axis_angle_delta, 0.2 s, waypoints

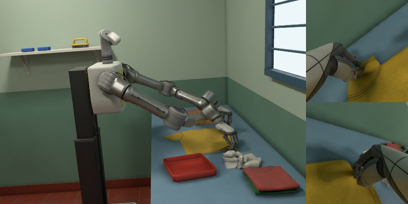R 740 -145 814, 4 -3 -100, 70 -71 5, 0, tips 20 54 127, 25 66 133, 6 63 132, -11 66 132. L 786 137 844, 0 0 -100, -100 1 0, 0, tips 20 -57 130, 29 -61 137, 5 -45 129, -11 -52 132. Base. Camera 313 -1794 1482, 0 98 -22, 100 -1 -7

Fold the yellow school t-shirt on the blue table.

right position: -0.2 0.2 -0.5; rotation: 0.35 0.89 0.30 0.4; thumb: 0.1 1.9 -1.0; index: -0.2 -2.0 -0.7; middle: 0.0 -0.7 -0.1; ring: 0.0 -0.3 0.0
left position: 0.1 0.0 -0.1; thumb: 0.3 -3.0 -2.0; index: -1.0 3.1 -1.6; middle: 0.0 0.0 0.0; ring: 0.0 0.0 0.0
base: 0.0 0.0 0.0
